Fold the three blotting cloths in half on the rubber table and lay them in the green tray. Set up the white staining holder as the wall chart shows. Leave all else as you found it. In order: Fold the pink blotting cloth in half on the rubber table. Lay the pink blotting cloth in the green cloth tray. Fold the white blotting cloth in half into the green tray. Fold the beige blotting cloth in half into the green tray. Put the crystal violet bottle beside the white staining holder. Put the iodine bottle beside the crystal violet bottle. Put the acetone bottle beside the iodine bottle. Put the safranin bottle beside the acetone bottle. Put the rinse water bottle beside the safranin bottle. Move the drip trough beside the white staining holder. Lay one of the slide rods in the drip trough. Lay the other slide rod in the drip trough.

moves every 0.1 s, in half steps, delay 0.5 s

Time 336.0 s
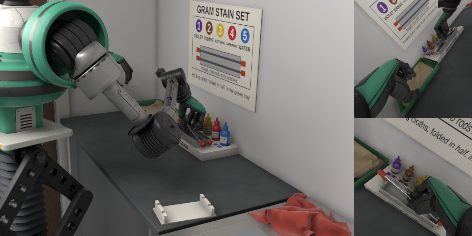C518 R509631619483598514583506556000t515542623i522550626m504551624r487548622l472549609e488599515 L446603674525597500403525498034t515477624i521428625m504428625r487428622l473426609e345595635

R499500504t500502499i500498499r499500500
R498498502t500499500i500501500m500501500r500501500l500501500
R498498502t500499500m500502500r500502500l500502500
R498498502t500498500i500502500m500503500r501503500l500503500
R498500502t500498500i500502500m500503500r500503500l500503500
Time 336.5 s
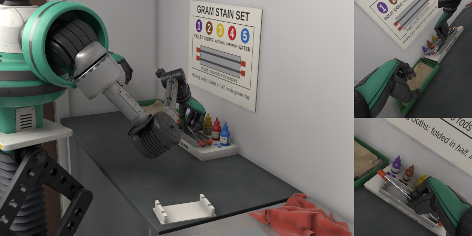C518 R509632619483598514583506556000t515542623i522550626m504551624r488547621l472549609e488599515 L446603674525597500403525498034t515477624i521428625m504428625r487428622l473426609e345595635

Rt500494500i500508500m500507500r500507500l499507500
Rt500494501i500508500m500507501r500507500l500510500
R500498500t500494501i499506500r500508500
Rr500506500l500506501
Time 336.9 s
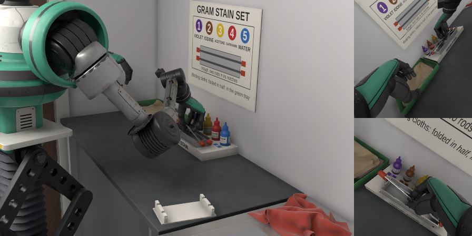C518 R508632620483598514583506556000t515539624i522552626m504552624r488549621l472550609e488600516 L446603674525597500403525498034t515477624i521428625m504428625r487428622l473426609e345595635

hold
Rt501501500l500502500
R500498500 Lt500503500i500497500m500497500r500497500l500497500
R500488500
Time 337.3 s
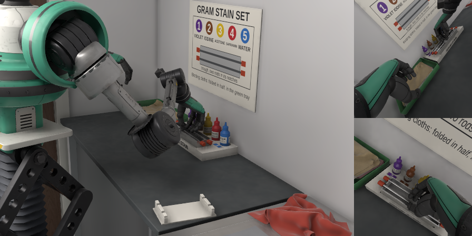C518 R508632620483598514583506556012t514533624i522560626m504560625r488557621l472560609e488600516 L446603674525597500403525498034t515477624i521428625m504428625r487428622l473426609e345595635

R500476500 Lt500503500
R500468500 Lt500504500i500497500m500497500r500497500l500496500
R498468498t500498500i500502500m500503500r500502500l500502500 Ll500497500
R487468494497498494500t500495500i500505500m500505500r500505500l500505500 Lt500506500i500495500m500495500r500495500l500495500
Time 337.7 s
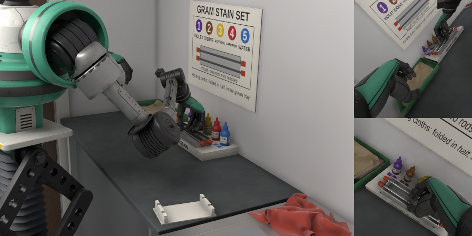C518 R508632620483598514583506556013t515532625i521561626m504560625r488561621l472563609e488600516 L446603674525597500403525498035t515478624i521428625m504428625r487427622l472425609e345595635

R476466489496496488500t500498500i500502500m500502500r500502500l500502500 Lt500503500i500498500m500498500r500498500l500498500
R472464486494496487500t500494500i500506500m500506500r500506500l500506500e510490499 Lt500506500i500494500m500494500r500494500l500496500
R472466486494496487500t500498500i500502500m500502500r500502500l500502500 Lt500502500i500498500m500498500r500498500l500498500
R480476485497498490500t500493500i500507500m500507500r500507500l500507500 Lt500506500i500494500m500494500r500494500l501496500
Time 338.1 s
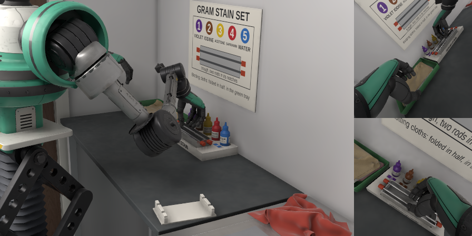C518 R508626620483598514583506556013t515533625i521561626m504561625r488562621l472564609e489599517 L446603674525597500403525498044t515482624i521424625m504424625r487423622l472421609e345595635

R486488484497498494500t500498500i500501500m500501500r500501500l500501500 Lt500502500i500498500m500498500r500498500l500498500
R491494479t500494500i500506500m500506500r500506500l500506500 Lt500507500i500493500m500493500r500493500l500496500
R490494475497498496500t500499500i500501500m500501500r500501500l500501500 Lt500502500i500498500m500498500r500498500
R488492473497498496500t500493500i500507500m500507500r500507500l501506500 Lt500507500i500494500m500494500r500494500l500496499
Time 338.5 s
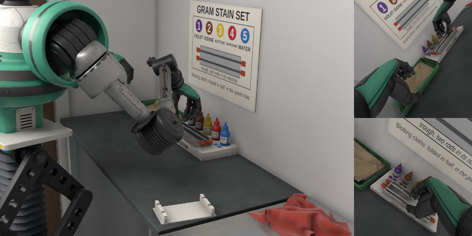C518 R504620618491599511582501557023t515528625i521566626m504566625r488567621l472569609e490598517 L446603674525597500403525498053t515487624i521419625m504419625r487419622l472417609e345595635

R486492472495498497500t500498500i500501500m500501500r500501500l501501500 Lt500502500i500499500m500499500r500499500
R485492468495498497500t500494500i500506500m500506500r500506500l500506500 Lt500507500i500494500m500493500r500493500l500494498
R485490468497498496500t500499500i500501500m500501500r500501500l500501500 Lt500502500i500498500m500498500r500498499l500497499
R485490468497498494500t500493500i500506500m500506500r500506500l500506500 Lt500507500i500493500m500493500r500493499l500494498
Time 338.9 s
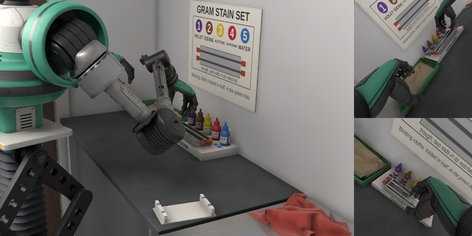C518 R501617614495599509581499558033t515523625i521571626m504571625r488572621l472574609e491597515 L446603674525597500403525498064t515492624i521414625m504414625r487413622l472412609e345595635

R485490468497498494500t500498500i500501500m500501500r500501500l500501500 Lt500502500i500498500m500498500r500498500l500498499
R485490468495498497500t500494500i500506500m500506500r500506500l500504500 Lt500507500i500493500m500493500r500493500l500494498
R487490469495498497500t500499500i500502500m500502500r500502500l500501500 Lt500502500i500498500m500498500r501498500l500498499
R488492471497498496500t500494500i500507500m500507500r500507500l500507500 Lt500507500i500496500m500493500r501493500l500495497
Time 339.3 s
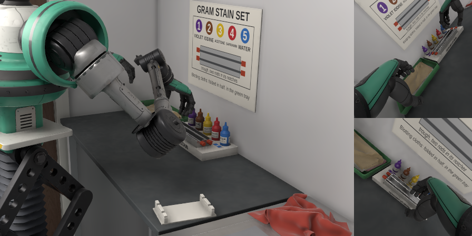C518 R498615607498600507580497560044t515518625i521576626m504576625r488577622l472579609e491597509 L446603674525597500403525498075t515498624i521408626m504408625r487407622l472406608e345595635

R488492475497498496500t500498500i500502500m500502500r500502500l500503500 Lt500502500i500498500m500497500r500497500l500498499
R489492479t500493500i500506500m500506500r500506500l500506499 Lt500506499i500492499m500492500r500493500l499494497
R491494481498500498500t500489500i500510500m500510500r500510500l500509498 Lt501504499r500495500l499494497
R496498488498500498500t500484500i500514500m500515500r500515500l500513496
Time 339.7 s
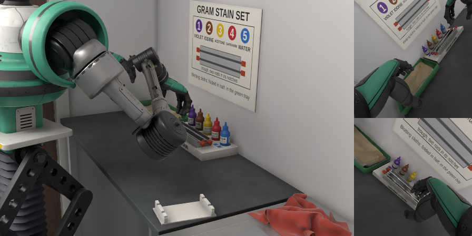C518 R496613601501600505579496561052t515513625i521580626m504580625r488581622l472582609e492596506 L446603674525597500403525498086t515504624i521402626m504403625r487402622l472402606e345595635

Rt501483499i500516499m500517500r500517500l500513494
Rt501488498i500511498m500513500r500510500l500509495 Lt500501500
Ri500506498r500507500
hold
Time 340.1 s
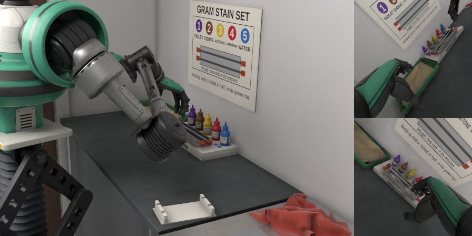C518 R493611596503600504579495562068t514506625i521588626m504588625r488589622l472591608e492596501 L446603674525597500403525498096t515510624i521395624m503395625r488394622l472398604e345595635

hold
Ri500501500
hold
hold
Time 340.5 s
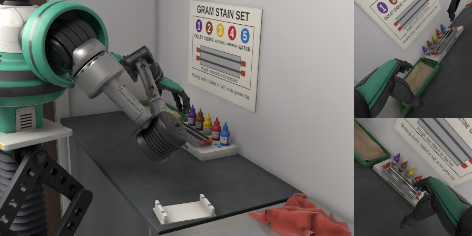C518 R493611595504600503578495562096t515489623i521604624m504606626r488605622l473601604e492595501 L446603674525597500403525498096t515512623i521394624m503394625r488393622l472396603e345595635

hold
hold
hold
hold
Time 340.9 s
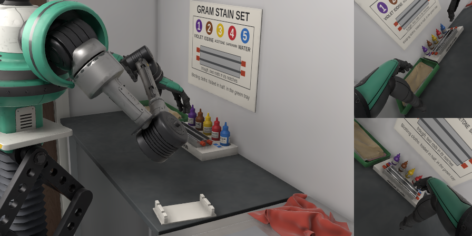C518 R493611595504600503578495562096t515488623i521606624m504606626r488607622l473601604e492595501 L446603674525597500403525498096t515512623i521394624m503394625r488393622l472396602e345595635

hold
hold
hold
hold
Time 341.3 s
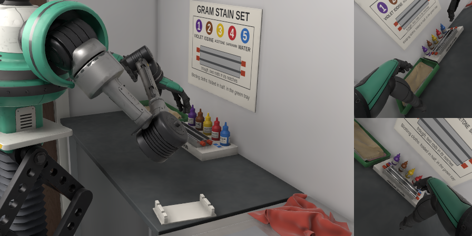C518 R493611595504600503578495562096t515488623i521606624m504606626r488607622l473601604e492595501 L446603674525597500403525498096t515512623i521394624m503394625r488393622l472396602e345595635

done
